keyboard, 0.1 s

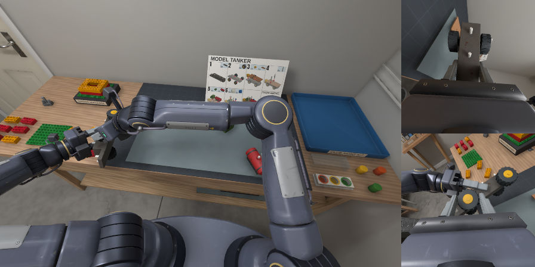R -318 444 349, -78 59 19, 41 26 88, 52. L -354 514 399, 66 26 70, 18 -96 19, 46. Base. Camera 1502, 0 79 61, 100 0 0

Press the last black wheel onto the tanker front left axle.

R> d1 r1 x10 L> x10
